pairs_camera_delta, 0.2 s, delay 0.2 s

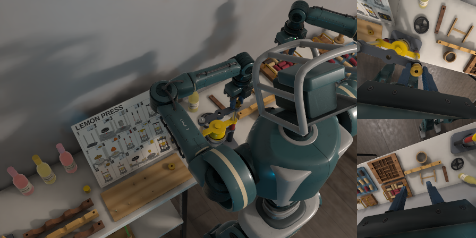R 426 -256 1397, 1 58 81, -89 38 -26, 50. L 221 -61 1324, 1 58 81, 82 -47 32, 29. Base. Camera 1321, -1 -58 -81

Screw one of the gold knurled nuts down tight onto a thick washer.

R: position x=+0 y=+0 z=+0 | L: position x=+0 y=+0 z=+0 rotation rx=+0.0 ry=+0.2 rz=+0.4 grip=+13 | base forward=+0 left=+0 turn_left=+0.0
